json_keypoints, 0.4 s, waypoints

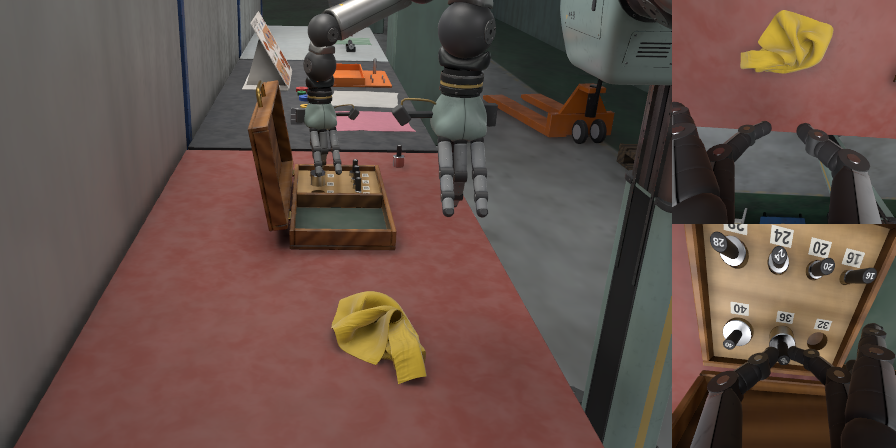R 643 -227 88, -1 5 -100, -25 97 5, 7, tips 0 -14 144, 23 88 140, 0 11 146, -23 81 144. L 450 420 258, 0 0 -100, 0 -100 0, 28, tips 0 24 145, 23 -101 131, 0 -22 147, -23 -101 131. Base. Camera 654 1370 611, -3 -92 -40, -100 2 2
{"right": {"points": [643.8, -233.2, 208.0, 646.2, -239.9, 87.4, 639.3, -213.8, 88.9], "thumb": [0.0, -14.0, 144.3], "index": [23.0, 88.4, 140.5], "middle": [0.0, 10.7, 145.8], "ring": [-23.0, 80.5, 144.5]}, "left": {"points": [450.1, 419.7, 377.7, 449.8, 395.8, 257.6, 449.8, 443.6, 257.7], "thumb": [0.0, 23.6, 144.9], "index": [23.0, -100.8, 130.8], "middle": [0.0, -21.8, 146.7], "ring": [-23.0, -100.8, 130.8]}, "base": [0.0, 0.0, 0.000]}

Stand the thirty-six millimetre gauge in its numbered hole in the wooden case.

{"right": {"points": [643.4, -233.5, 196.4, 645.0, -236.7, 76.0, 639.9, -217.4, 77.1], "thumb": [0.0, 0.0, 138.0], "index": [23.0, 87.9, 140.0], "middle": [0.0, -9.4, 135.6], "ring": [-23.0, 80.4, 144.5]}, "left": {"points": [449.8, 419.6, 377.7, 449.6, 395.8, 257.7, 449.6, 443.8, 257.8], "thumb": [0.0, 23.2, 144.9], "index": [23.0, -102.5, 129.1], "middle": [0.0, -22.2, 146.8], "ring": [-23.0, -102.5, 129.1]}, "base": [0.0, -0.2, 0.000]}
